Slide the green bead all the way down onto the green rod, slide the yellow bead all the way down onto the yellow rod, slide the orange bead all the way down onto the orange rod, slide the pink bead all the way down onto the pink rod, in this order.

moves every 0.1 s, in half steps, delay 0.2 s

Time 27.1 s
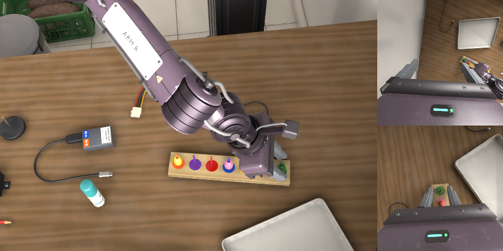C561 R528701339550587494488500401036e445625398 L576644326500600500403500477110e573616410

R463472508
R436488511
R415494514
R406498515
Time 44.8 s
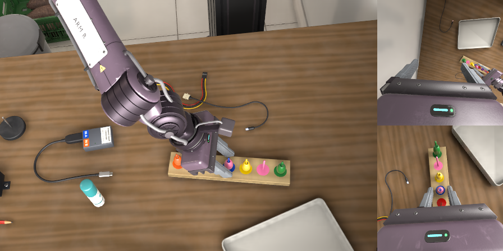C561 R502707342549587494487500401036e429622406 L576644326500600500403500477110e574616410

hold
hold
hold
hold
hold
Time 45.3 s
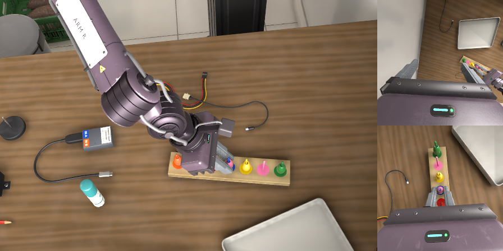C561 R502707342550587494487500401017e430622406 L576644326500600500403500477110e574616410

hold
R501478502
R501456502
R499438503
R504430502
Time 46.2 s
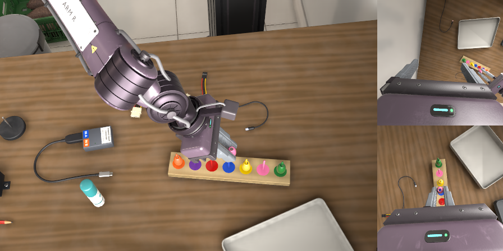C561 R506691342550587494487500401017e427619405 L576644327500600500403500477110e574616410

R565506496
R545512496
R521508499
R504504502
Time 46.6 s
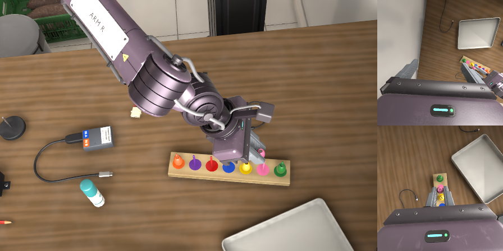C561 R519693340549587494487500401017e436622400 L576644326500600500403500477110e574616410

hold
hold
hold
R502504503
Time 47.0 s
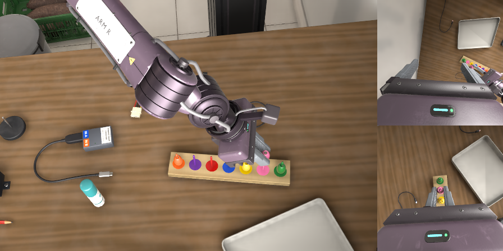C561 R519693340550587494487500401017e437622400 L576644326500600500403500477110e573617410

R502510503
R502514503
R501518502
R501526502
R501532502
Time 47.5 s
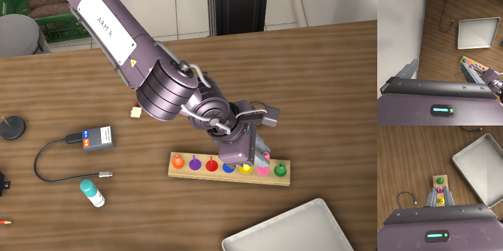C561 R520696340550587494487500401017e438623401 L576644326500600500403500477110e573616410

R499534503
R499532503
R502524503
R502514503
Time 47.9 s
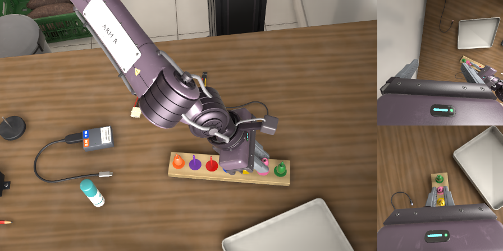C561 R519704340550587494487500401017e440625401 L576644326500600500403500477110e573616410

R499506503
hold
hold
R501500502500500500519
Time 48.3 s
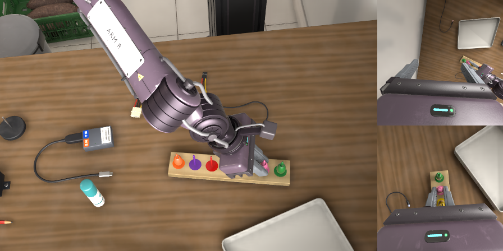C561 R520707340550587494487500401017e441625401 L576644326500600500403500477110e573616410

hold
hold
hold
hold
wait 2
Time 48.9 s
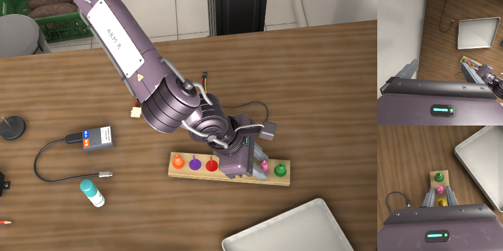C561 R520707340550587494487500401036e441626401 L576644326500600500403500477110e573616410

hold
hold
R501480502
R501456502
R501428502
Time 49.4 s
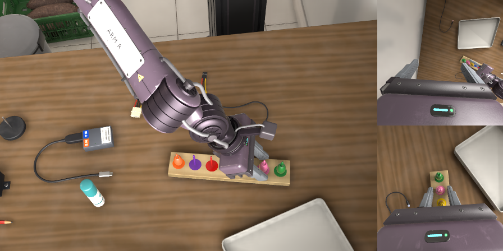C561 R520705340550587494487500401036e440625401 L576644326500600500403500477110e573616410

R502408503
R502398503
R501400502
R501422502
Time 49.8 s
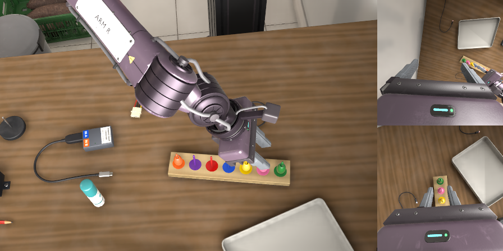C561 R520687340550587493487500401036e435621400 L576644326500600500403500477110e573616410

R502448503
R501474502
R501490502
hold
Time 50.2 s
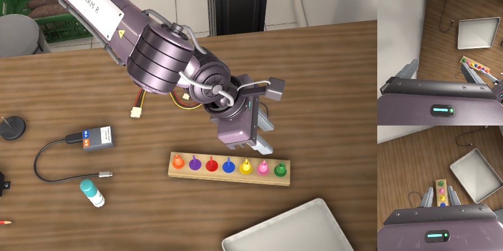C561 R519675340550587493487500401036e434618398 L576644326500600500403500477110e573616410

hold
hold
hold
hold
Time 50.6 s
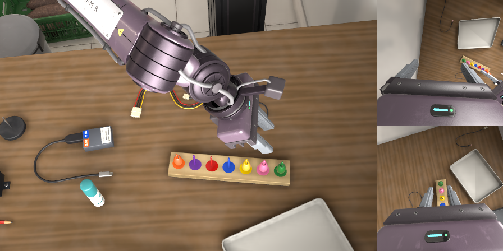C561 R520674340550587494487500401036e434618398 L576644326500600500403500477110e573616410

hold
hold
hold
hold
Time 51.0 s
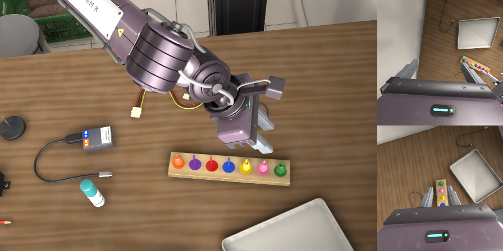C561 R520674340550587494487500401036e434618398 L576644326500600500403500477110e573616410

done
